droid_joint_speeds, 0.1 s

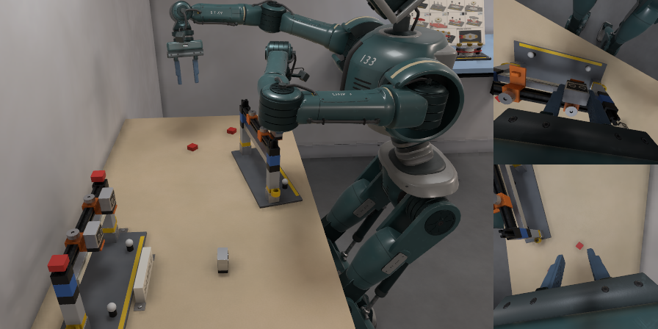R joints 103 37 -98 52 -66 95 -85, 586 -285 257, -5 26 -97, 98 21 0, 43. L joints 93 8 -85 108 -86 94 -67, 325 -44 198, 0 0 -100, -22 98 0, 41. Torso joints 350. Base. Camera 472 1076 734, -5 -86 -51, -100 6 -1

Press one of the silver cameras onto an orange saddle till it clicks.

[-0.01, -0.01, 0.00, -0.02, 0.00, 0.00, -0.01, 0.61, -0.04, -0.01, -0.04, -0.02, -0.05, -0.03, -0.01, 0.72, 0.000, 0.000, 0.000, 0.00]
